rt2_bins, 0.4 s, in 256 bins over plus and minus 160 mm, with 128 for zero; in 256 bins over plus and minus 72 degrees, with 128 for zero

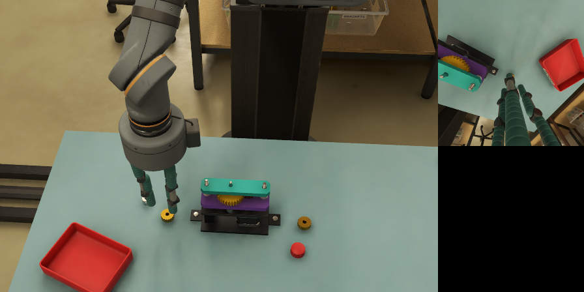R 608 -203 67, 0 0 -100, 95 -30 0, 34. Base. Camera 1155 -46 857, -65 -7 -76, -8 100 -2

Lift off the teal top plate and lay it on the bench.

0 125 148 186 128 128 99 150 128 128 128
